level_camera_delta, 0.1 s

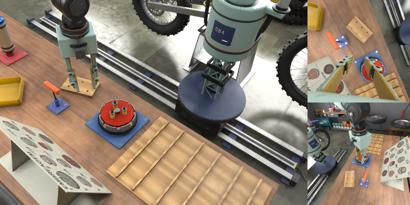R -214 790 783, 1 100 0, 95 -1 31, 50. Base. Camera 960, 4 75 66, 100 -6 0

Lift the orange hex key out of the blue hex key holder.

R467498505500481501499 B500500500
